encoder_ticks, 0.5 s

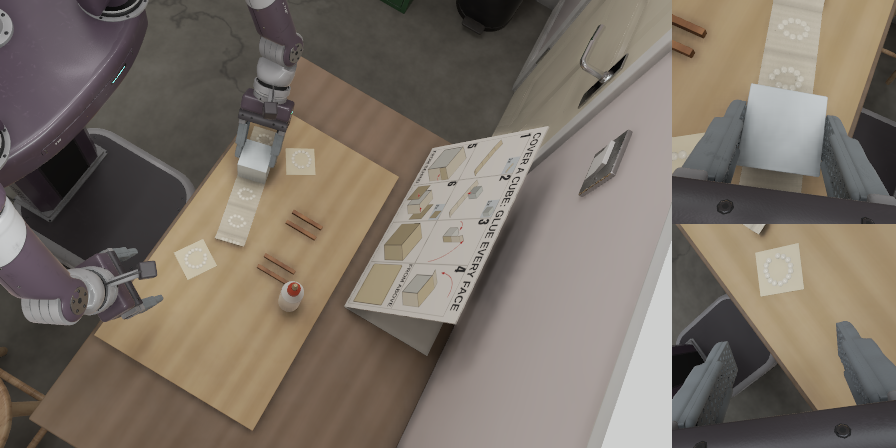R joints 23 27 10 119 46 40 57, 394 -218 137, 10 46 -88, 87 -47 -15, 80. L joints 11 17 54 90 -107 -41 -153, 421 115 70, 17 -61 -77, -97 -26 -1, 59. Torso joints 676. Base. Camera 661 -338 1136, -3 36 -93, 86 48 16
2308,2351,2164,3402,2574,2499,2700,80,2173,2246,2658,3077,827,1576,313,59,676,0,0,2048

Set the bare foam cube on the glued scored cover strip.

2299,2352,2165,3401,2563,2488,2693,80,2174,2263,2654,3075,837,1579,298,58,679,0,0,2048
